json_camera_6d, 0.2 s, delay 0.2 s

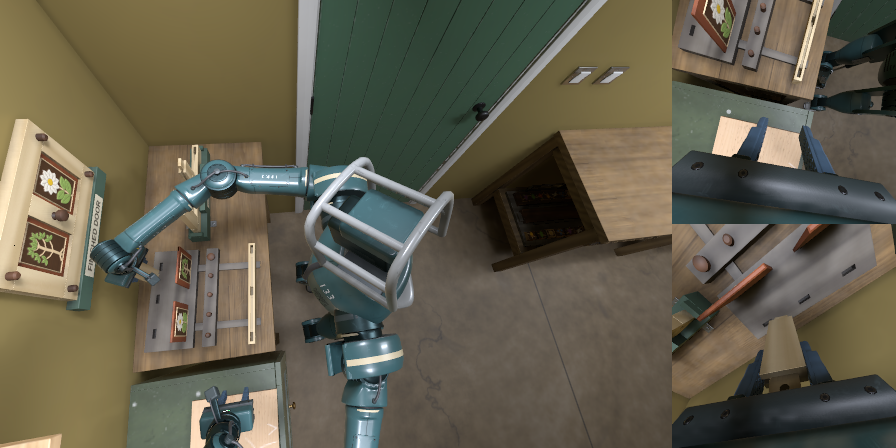R -577 135 881, -30 29 91, -26 89 -37, 45. L -263 445 787, -16 -1 99, 98 -8 16, 44. Base. Camera 1132, 13 -34 -93
{"right": {"position": [-0.577, 0.135, 0.881], "rotation": [0.918, 0.344, 0.196, -0.255, 0.893, -0.371], "gripper": 0.045}, "left": {"position": [-0.263, 0.445, 0.787], "rotation": [-0.082, -0.996, -0.024, 0.983, -0.085, 0.160], "gripper": 0.044}, "base": [0.000, 0.000, 0.000]}

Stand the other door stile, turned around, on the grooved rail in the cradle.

{"right": {"position": [-0.574, 0.076, 0.890], "rotation": [0.796, 0.599, 0.084, -0.537, 0.764, -0.358], "gripper": 0.032}, "left": {"position": [-0.263, 0.445, 0.787], "rotation": [-0.082, -0.996, -0.024, 0.983, -0.085, 0.160], "gripper": 0.044}, "base": [0.000, 0.000, 0.000]}
